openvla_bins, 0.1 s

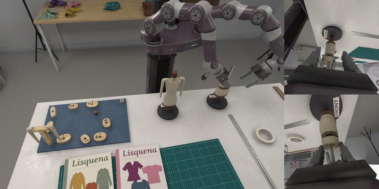R 526 -75 1147, 66 45 60, -12 -73 68, 50. L 648 -82 1163, -67 57 48, 13 72 -68, 69. Base. Camera 975, 1 -68 -73

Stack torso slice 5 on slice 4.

127 130 131 128 128 128 122 128 128 128 128 128 128 186 128 128 128
